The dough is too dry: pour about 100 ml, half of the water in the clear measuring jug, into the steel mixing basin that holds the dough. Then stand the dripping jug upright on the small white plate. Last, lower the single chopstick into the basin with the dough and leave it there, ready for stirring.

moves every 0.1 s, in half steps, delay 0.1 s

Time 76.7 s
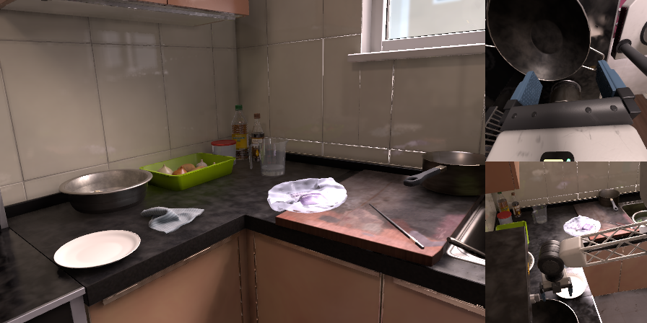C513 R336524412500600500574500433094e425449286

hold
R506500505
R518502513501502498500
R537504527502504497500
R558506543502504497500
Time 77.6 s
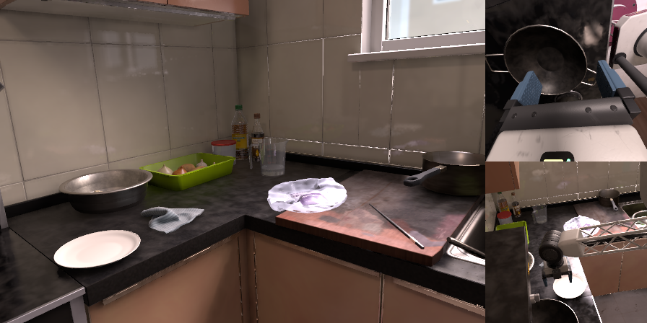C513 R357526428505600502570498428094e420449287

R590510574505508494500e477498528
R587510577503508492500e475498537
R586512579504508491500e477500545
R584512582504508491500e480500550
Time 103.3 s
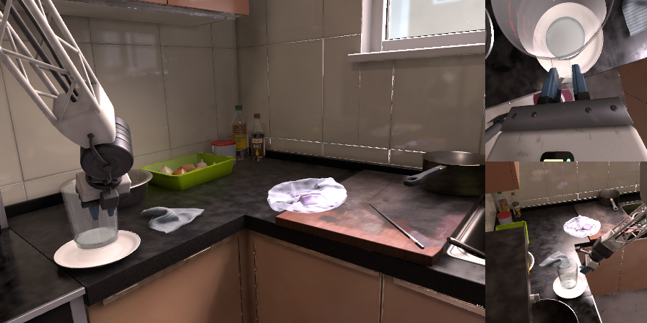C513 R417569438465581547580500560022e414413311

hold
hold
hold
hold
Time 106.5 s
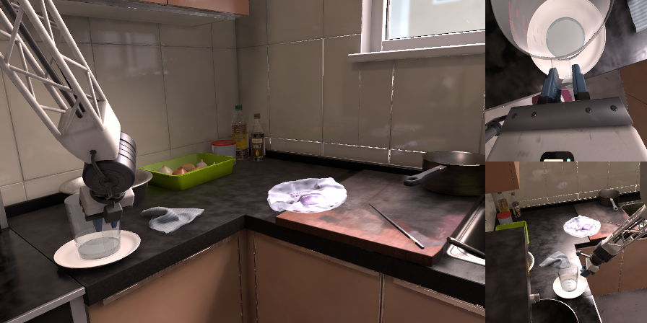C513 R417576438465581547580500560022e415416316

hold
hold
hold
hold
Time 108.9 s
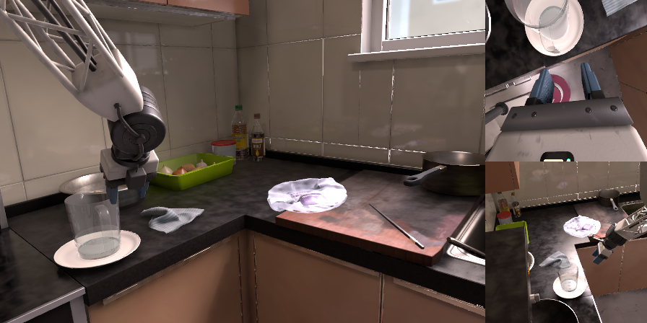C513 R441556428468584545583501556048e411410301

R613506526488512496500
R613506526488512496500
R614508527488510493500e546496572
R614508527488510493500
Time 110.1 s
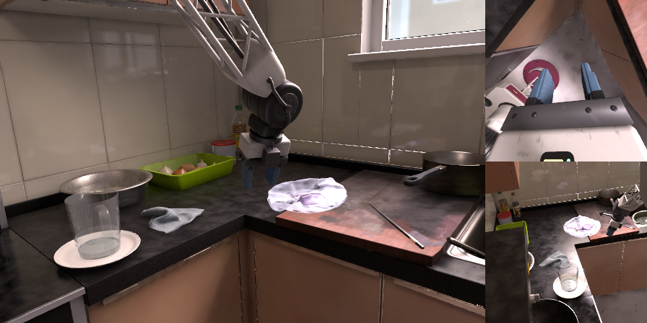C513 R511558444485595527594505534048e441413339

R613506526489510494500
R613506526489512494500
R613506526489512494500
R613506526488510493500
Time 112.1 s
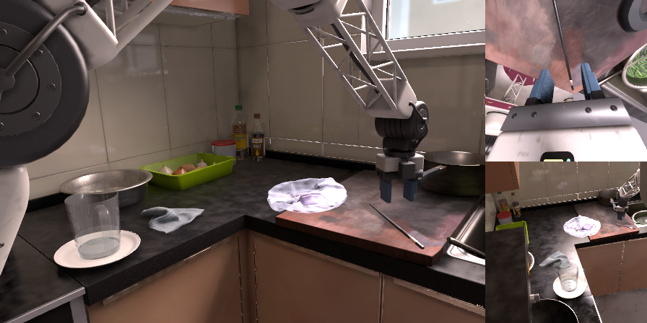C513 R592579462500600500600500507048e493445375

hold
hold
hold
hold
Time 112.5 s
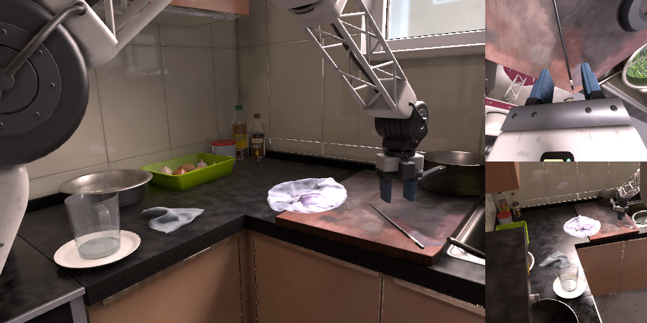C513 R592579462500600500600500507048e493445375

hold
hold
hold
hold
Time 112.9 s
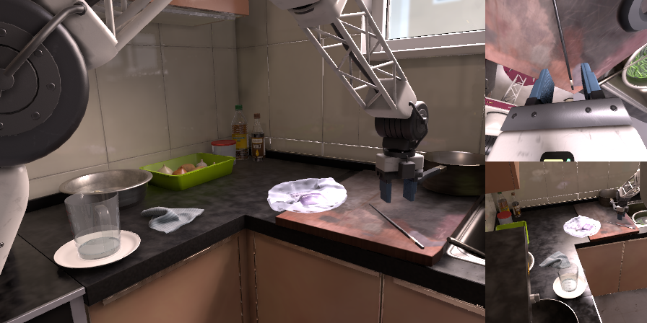C513 R592579462500600500600500507048e493445375

hold
hold
hold
hold
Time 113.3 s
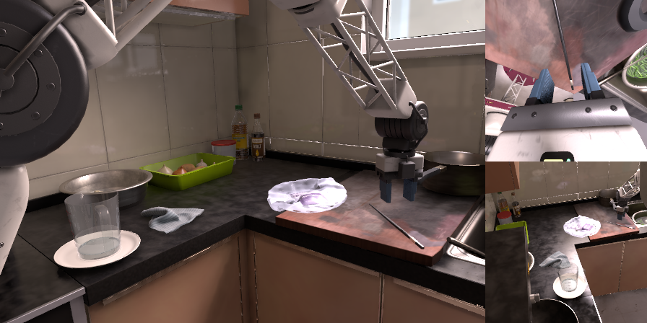C513 R592579462500600500600500507048e493445375

hold
hold
hold
hold
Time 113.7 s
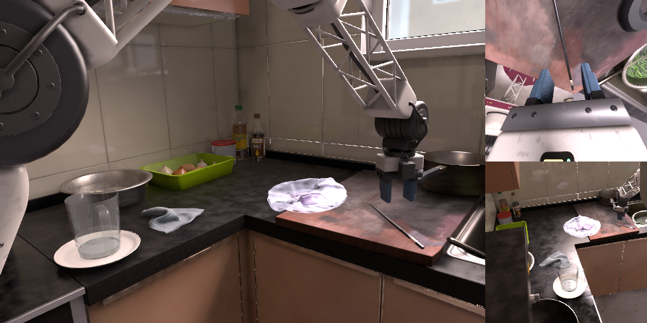C513 R592579462500600500600500507048e493445375

hold
hold
hold
hold
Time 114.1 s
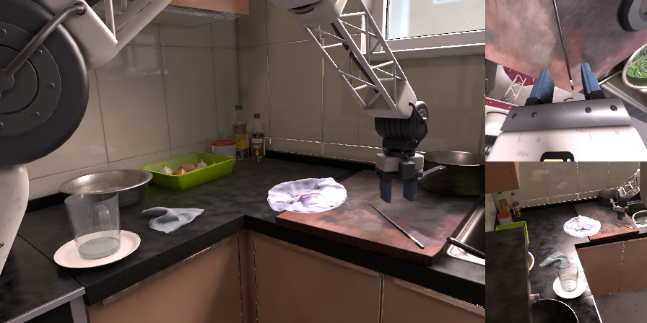C513 R592579462500600500600500507048e493445375

hold
hold
hold
hold
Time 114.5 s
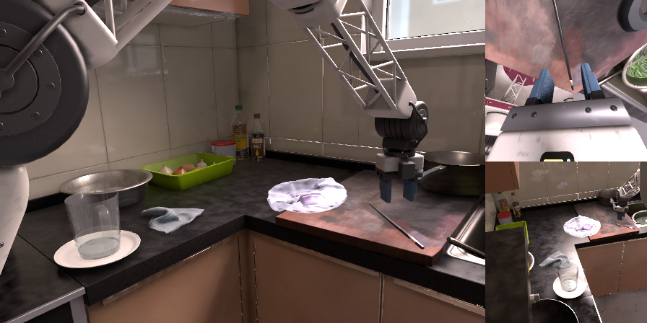C513 R592579462500600500600500507048e493445375

hold
hold
hold
hold
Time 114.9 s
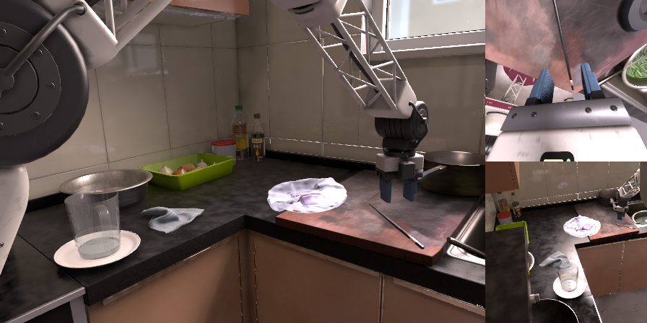C513 R592579462500600500600500507048e493445375

hold
hold
hold
hold
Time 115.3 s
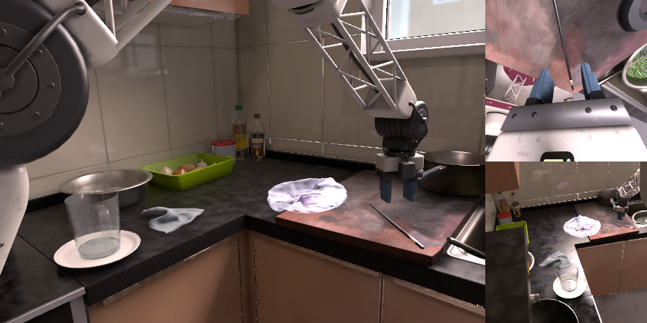C513 R592579462500600500600500507048e493445375

hold
hold
hold
hold
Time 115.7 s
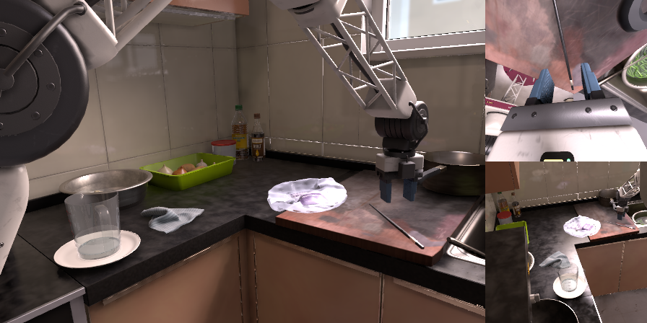C513 R592579462500600500600500507048e493445375

hold
hold
hold
hold
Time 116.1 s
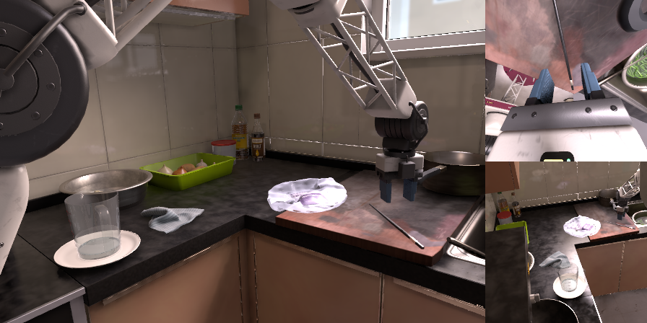C513 R592579462500600500600500507048e493445375

hold
hold
hold
hold
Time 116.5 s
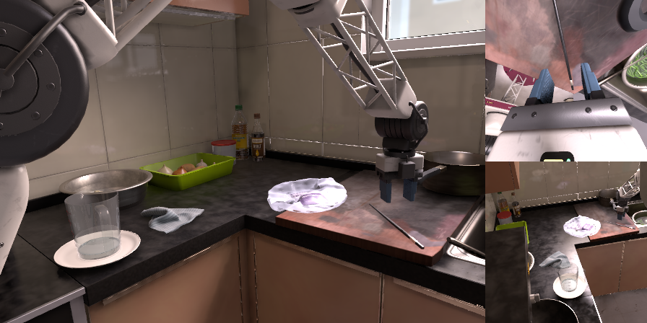C513 R592579462500600500600500507048e493445375

hold
hold
hold
hold
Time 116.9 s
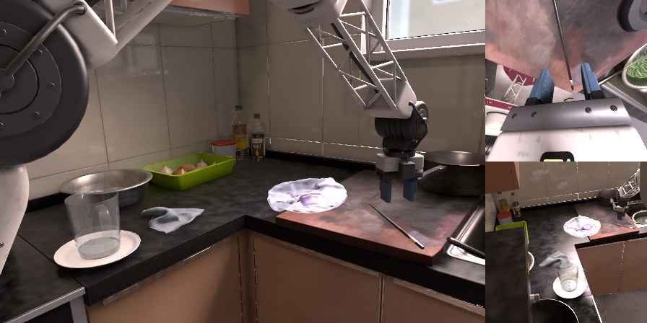C513 R592579462500600500600500507048e493445375

hold
hold
hold
hold
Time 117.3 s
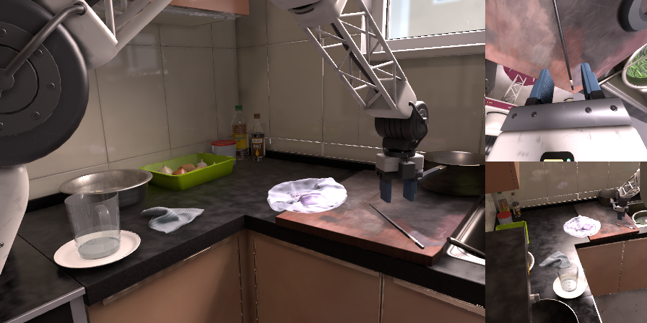C513 R592579462500600500600500507048e493445375

hold
hold
hold
hold
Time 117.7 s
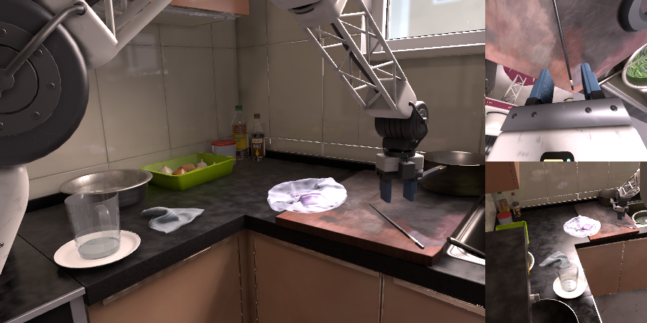C513 R592579462500600500600500507048e493445375

hold
hold
R500500500500500500480
R500508500
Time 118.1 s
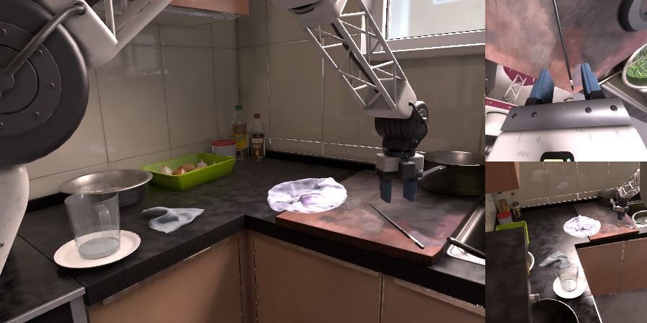C513 R592579462500600500600500507048e493445375

R500516497
R499530494500502500500
R500538493
R500548493
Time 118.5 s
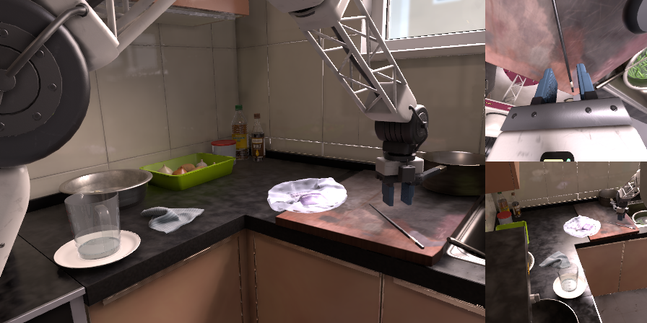C513 R592583461500600500600500506028e494447376

R500550493
R501546496
R500536497
R500528500
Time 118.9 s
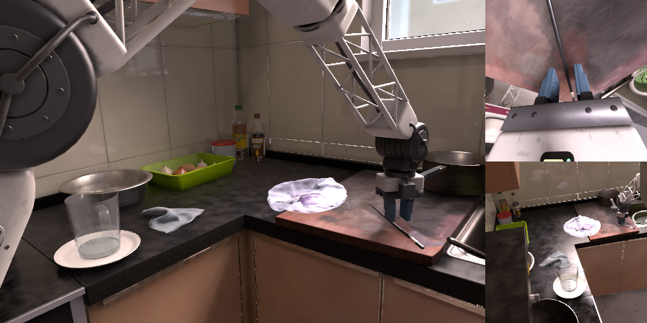C513 R592593460500600500600500506028e497450378

R500520500
R500512500
hold
hold
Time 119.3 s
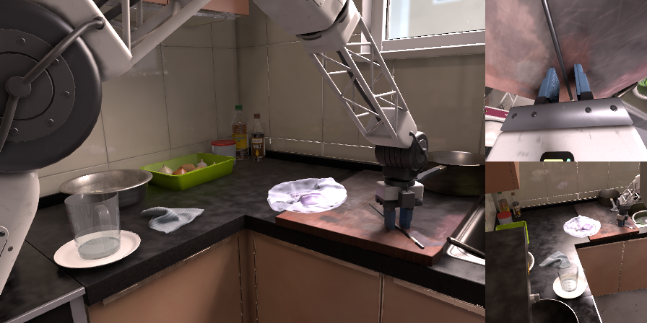C513 R592597460500600500600500506028e498452379

hold
hold
hold
hold
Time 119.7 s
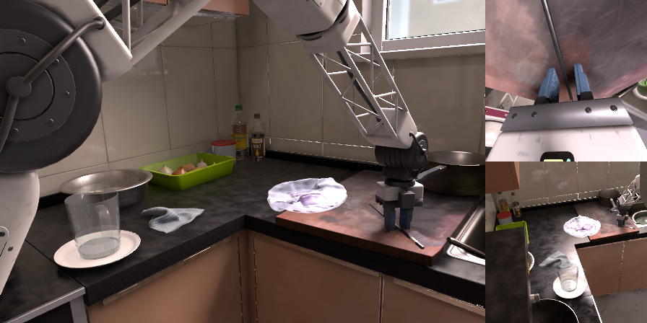C513 R592597460500600500600500506028e498452379

hold
hold
hold
hold
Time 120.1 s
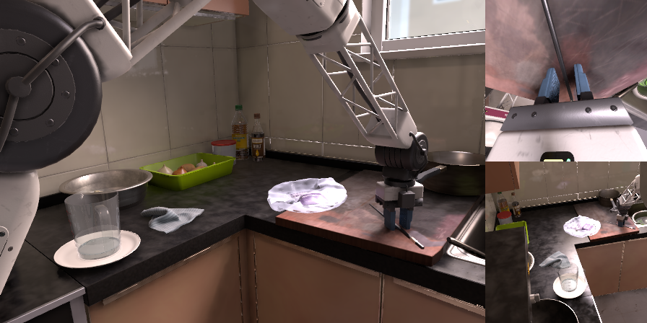C513 R592597460500600500600500506028e498452379

R500500500500500500472
hold
hold
hold
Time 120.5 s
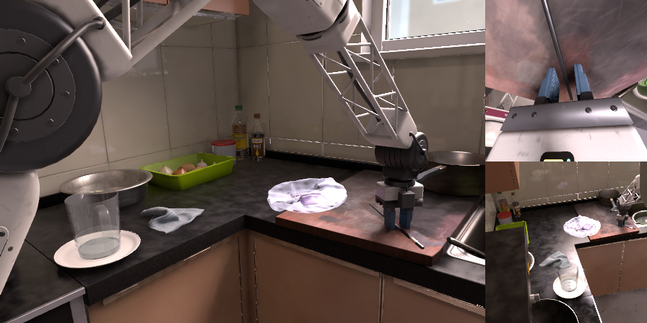C513 R592597460500600500600500506022e498452379

hold
hold
R500498500
R497488500
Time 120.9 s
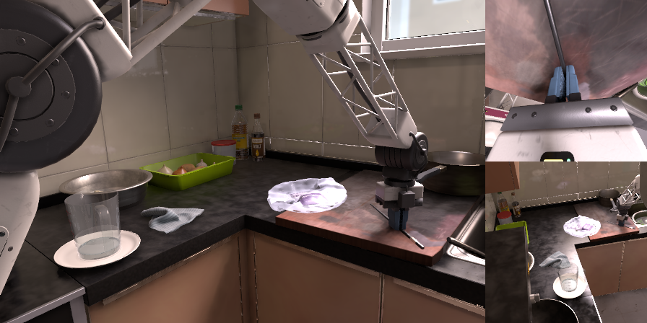C513 R592597460500600500600500506006e498451379

R494474501
R489448504
R484426505
R474408511
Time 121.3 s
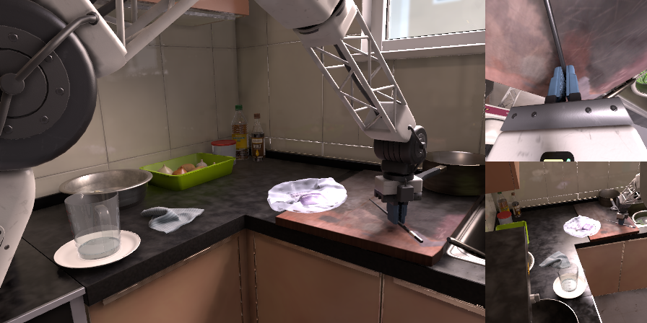C513 R590589461500600500600500506006e493447376

R462400514
R445406521497500500500
R428420526
R412444532494500501500
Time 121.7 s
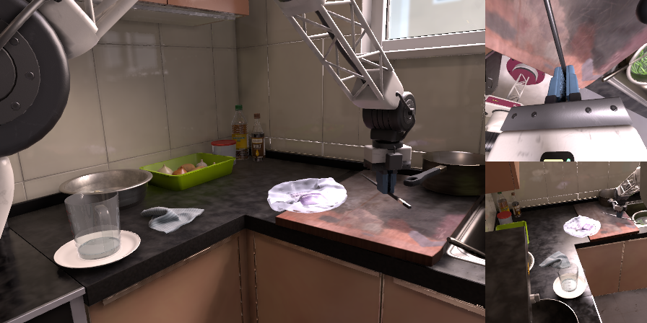C513 R580569464500600499600500506006e482437372

R401462536494500501500
R395482537494500501500
R394492539494500501500
R391498539494500501500
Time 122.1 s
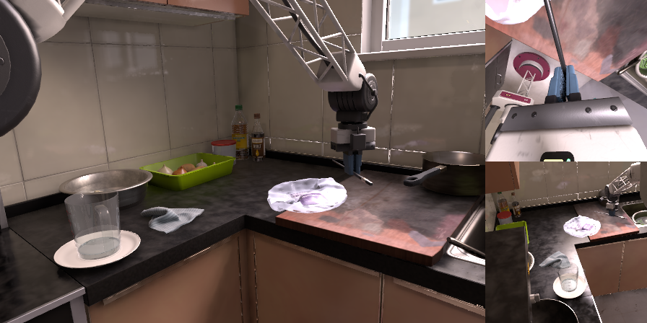C513 R560562472500600496600500506006e470432373

R393498540496500499500
R391498539496500499500
R391496539494500501500e455484514
R393496540494500501500
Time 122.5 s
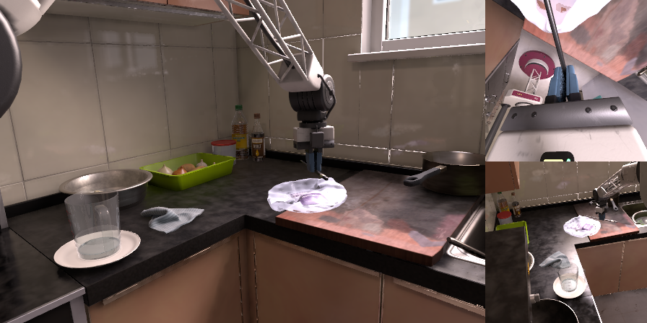C513 R537562480501600492600499506006e460429375

R393500537494500501500
R393498537494500501500
R391498539494500501500
R391498539494500501500
